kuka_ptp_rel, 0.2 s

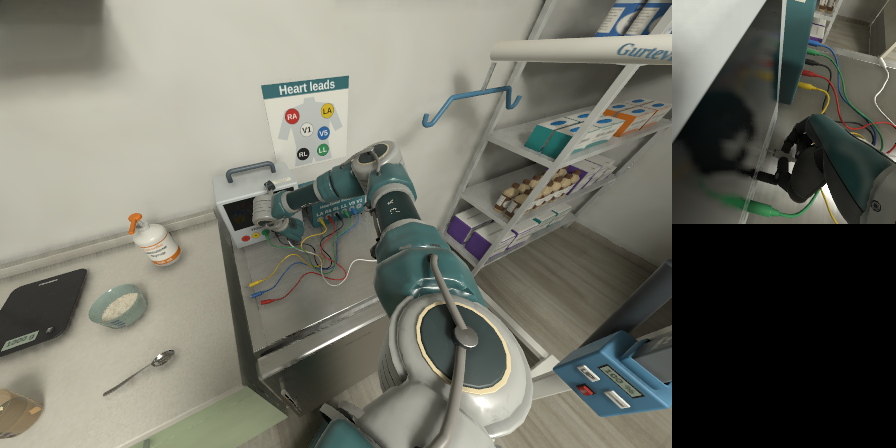R joints 88 56 -117 85 -116 72 -4, 577 -401 880, 51 4 -86, -52 -78 -35, 0, tips 17 35 106, 19 54 108, 6 45 63, -10 43 56, -22 42 51. Torso joints 748. Base. Head -53 44. Camera 102 -70 1472, 43 -57 -70, -80 -60 0

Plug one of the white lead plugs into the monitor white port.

PTP_REL {A1 -0.02, A2 0.19, A3 -0.05, A4 0.66, A5 -0.24, A6 0.14, A7 0.50}
